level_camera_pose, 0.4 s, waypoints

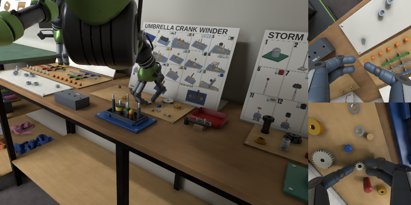R -7 291 724, 0 100 0, -82 0 -57, 23, tips 0 -21 130, 12 20 131, -12 19 131. L -359 193 862, 0 100 0, -30 0 95, 17, tips 0 18 129, 12 -17 131, -12 -17 131. Base. Camera 302, 2 37 93, 100 -5 0
R498573431500600500418500443023t500500500i500500500m500500500 L410548465500600500470500595017t500500500i500500500m500500500 B500500500

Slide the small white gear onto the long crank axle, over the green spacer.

R498573431500600500418500443013t500505500i500495500m500495500 Lt500499500
